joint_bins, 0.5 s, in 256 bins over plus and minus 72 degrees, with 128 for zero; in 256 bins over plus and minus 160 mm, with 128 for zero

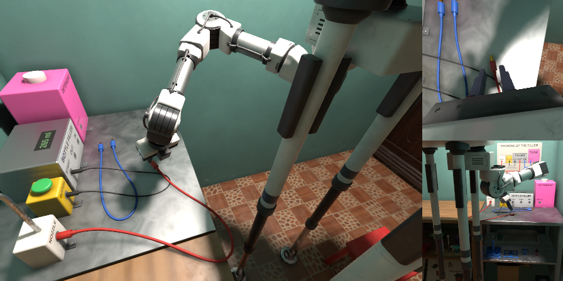R joints -36 102 -107 116 73 -88 133, 327 473 66, 43 16 -89, 36 -93 0, 29. Torso joints 603. Base. Camera -179 468 550, 71 -26 -65, -31 -95 4

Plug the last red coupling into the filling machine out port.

128 124 122 125 122 134 128 68 129 128 128 128
